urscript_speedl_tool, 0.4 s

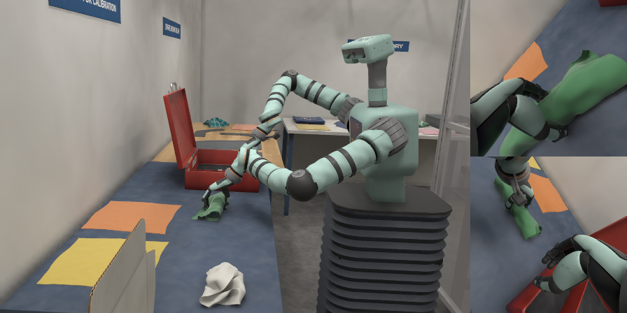R 67 411 1598, 8 100 2, -97 8 -24, 23, tips 12 21 104, 18 57 105, 3 58 105. L -46 514 1415, 0 100 0, 100 0 4, 46, tips 13 -11 105, 17 -69 105, 4 -71 105. Base. Camera 528, 1 23 97, 100 -4 0

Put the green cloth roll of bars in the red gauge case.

speedl(in_tool([0.000, 0.000, 0.000, 0.00, 0.00, 0.00]), a=5) # right
rq_move(181) # right
set_thumb([0.000, 0.000, 0.000]) # right
set_index([0.000, 0.000, 0.000]) # right
set_middle([0.000, 0.000, 0.000]) # right
speedl(in_tool([-0.001, -0.007, 0.001, 0.00, 0.00, 0.00]), a=5) # left
rq_move(208) # left
set_thumb([0.005, -0.083, -0.026]) # left
set_index([-0.003, 0.056, -0.014]) # left
set_middle([0.000, 0.032, -0.007]) # left
set_base([0.000, 0.000, 0.000])
